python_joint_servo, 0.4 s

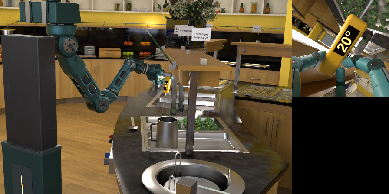R joints 16 27 111 -37 -69 -85, 656 -213 1251, 91 -16 -38, 13 99 -10, 26, tips 0 -38 153, 11 7 146, -11 6 146. Torso joints 812. Camera -1107 -1103 1568, 85 49 -21, 50 -86 3
arm.servo_j([0.275, 0.477, 1.932, -0.648, -1.197, -1.480])
arm.gripper.move(0.026)
arm.move_thumb(0.000, -0.038, 0.153)
arm.move_index(0.011, 0.007, 0.146)
arm.move_middle(-0.011, 0.006, 0.146)
torso.move(0.812)

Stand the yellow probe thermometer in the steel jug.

arm.servo_j([0.354, 0.379, 1.773, -0.685, -0.894, -1.147])
arm.gripper.move(0.010)
arm.move_thumb(0.000, 0.004, 0.133)
arm.move_index(-0.010, -0.007, 0.128)
arm.move_middle(0.009, -0.007, 0.130)
